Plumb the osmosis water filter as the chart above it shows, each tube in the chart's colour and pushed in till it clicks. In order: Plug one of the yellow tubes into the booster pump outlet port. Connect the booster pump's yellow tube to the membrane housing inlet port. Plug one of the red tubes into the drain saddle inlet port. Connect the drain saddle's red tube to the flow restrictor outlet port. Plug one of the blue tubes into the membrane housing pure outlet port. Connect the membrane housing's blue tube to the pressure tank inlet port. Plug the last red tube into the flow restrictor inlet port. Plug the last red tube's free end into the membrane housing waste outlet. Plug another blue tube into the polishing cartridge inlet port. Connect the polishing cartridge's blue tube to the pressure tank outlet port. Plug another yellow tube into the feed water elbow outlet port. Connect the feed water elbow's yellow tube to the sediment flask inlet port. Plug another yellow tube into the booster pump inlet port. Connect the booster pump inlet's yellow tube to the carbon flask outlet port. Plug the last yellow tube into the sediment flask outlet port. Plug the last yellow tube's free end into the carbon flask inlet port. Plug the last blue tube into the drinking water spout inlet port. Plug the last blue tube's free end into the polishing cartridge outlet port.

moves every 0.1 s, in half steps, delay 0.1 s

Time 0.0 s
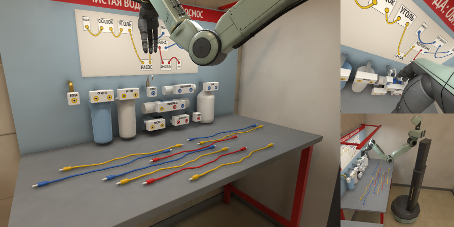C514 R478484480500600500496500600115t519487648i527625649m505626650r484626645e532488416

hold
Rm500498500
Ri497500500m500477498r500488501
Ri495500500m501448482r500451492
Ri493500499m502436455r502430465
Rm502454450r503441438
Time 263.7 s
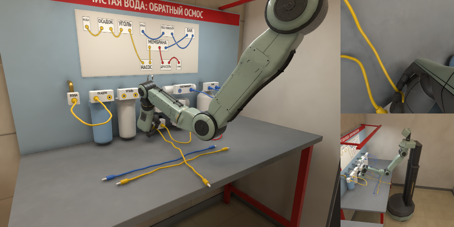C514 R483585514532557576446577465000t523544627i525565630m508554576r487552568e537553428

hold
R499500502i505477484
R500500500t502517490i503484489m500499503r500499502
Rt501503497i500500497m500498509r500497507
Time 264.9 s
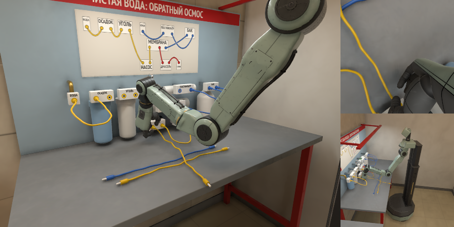C514 R482580503532557576446577465011t522535629i523578630m507552590r487549580e538555423

hold
hold
R500492500
R500478500e500482500
R500466500e500464500
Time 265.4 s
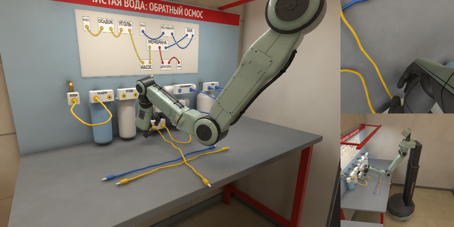C514 R482579503532557576446577465010t522535629i523578630m507552590r487549580e538555423

R500456500e500456500
R500448500e499456502
R500450500e499458502
R500458500e500460500
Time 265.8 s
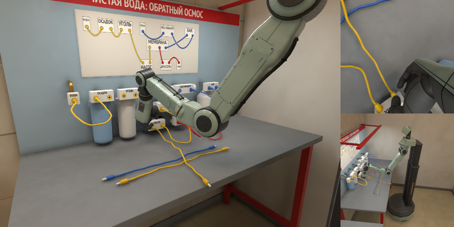C514 R482568503532557576446577465010t522535629i523578630m507552590r487549580e537544424

R500462500e501460498
R500460500e500458500
R500460500e500460500
R500460500e500462500
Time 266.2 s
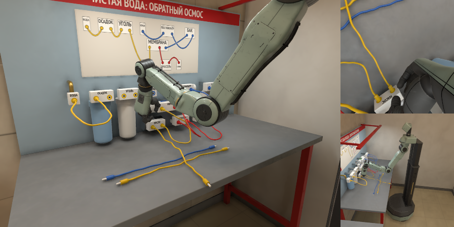C514 R482560503532557576446577465010t522535629i523578630m507552590r487549580e538537424

R500462500e500462500
R500462500e501462498
R500464500e501462498
R500470500e504464497
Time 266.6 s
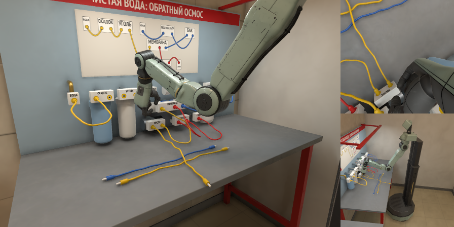C514 R482551503532557576446577465010t522535629i523578630m507552590r487549580e537528424

R500484500e504474497
hold
hold
hold
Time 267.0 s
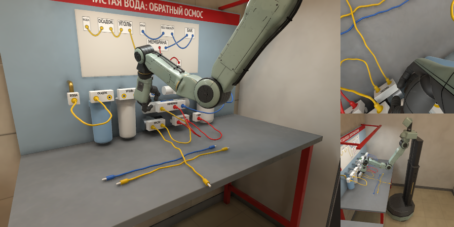C514 R482548503532557576446577465010t522535629i523578630m507552590r487549580e538523423

hold
R509510480489504508500
R518526455478508515500
R526538432469510519500
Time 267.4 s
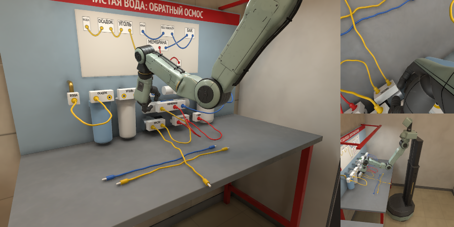C514 R483550500531562572442573462010t522535629i523578630m507552590r487549580e541525422

R532548413461512522500
R537552404458514518500
R537554402457512513500
R537554402456510510500
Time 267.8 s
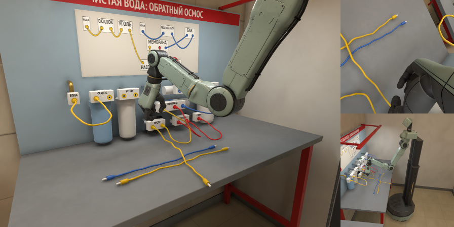C514 R489559482527581552431554452010t522535629i523578630m507552590r487549580e549529418

R540554401458510507500
R541552399459510505500
R541550399460510503500
R544548399459510500500
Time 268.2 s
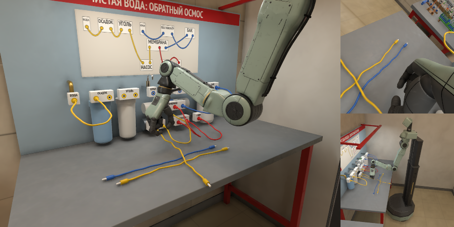C514 R497572459524595522424533443010t522535629i523578630m507552590r487549580e561534409

R547546398460508499500
R547542398461508497500
R547540398459510496500
R546534400462510495500
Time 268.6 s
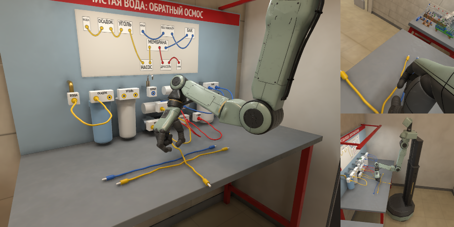C514 R507582435525597492420516441010t522535629i523578630m507552590r487549580e571537399

R544528408464510494500
R533520427471508495500
R522512451480506496500
R512506474489504499500
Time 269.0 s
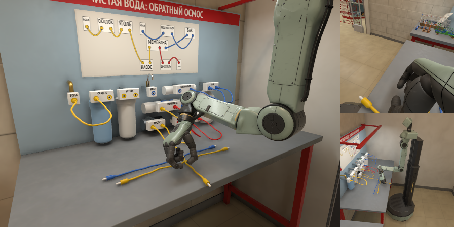C514 R516588414527590466417504445010t522535629i523578630m507552590r487549580e580538389

hold
hold
hold
R533508498496512495500
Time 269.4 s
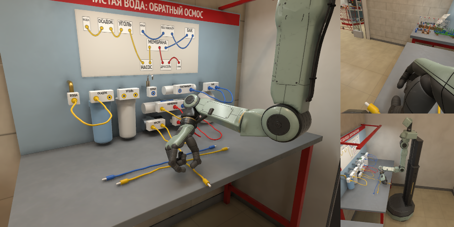C514 R518588411526588461416501446010t522535629i523578630m507552590r487549580e581538388

R564516492492524493500
R567526486491528495500
R553534483491524495500i500499500
R530540487t500504500i501495500
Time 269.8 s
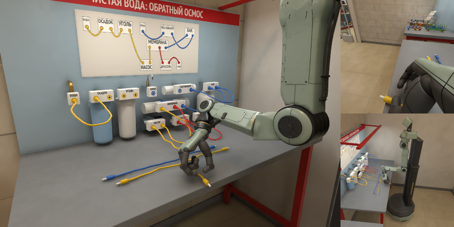C514 R530593408522585452408502461010t522535629i523578630m507552590r487549580e586537379

R510540494499502497500
R502526496i501495500
Rt500502500i500495500
Ri500495500
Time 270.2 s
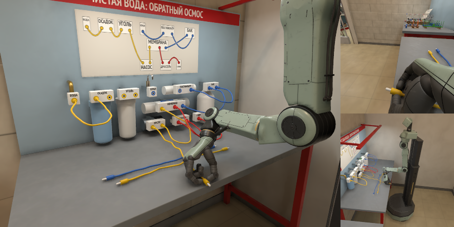C514 R532598407521584450407501464004t522539629i524572631m507552590r487548579e587537376

Rt500497500i500495500
Rt500503498i501495498m500500499r500500499
Rt501509496i502491495m501500496r500500497
R502504501t501514494i502488493r500500496
